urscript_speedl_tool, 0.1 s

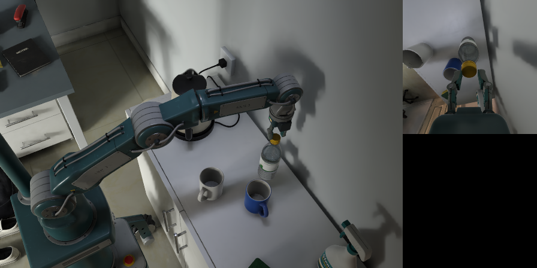R 225 942 697, 3 100 1, 97 -3 24, 29. Base. Camera 1171, 0 80 60, 100 0 0

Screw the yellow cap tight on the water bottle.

speedl(in_tool([-0.004, -0.062, -0.135, -0.50, -0.04, 0.00]), a=5)
rq_move(83)
set_base([0.000, 0.000, 0.00])
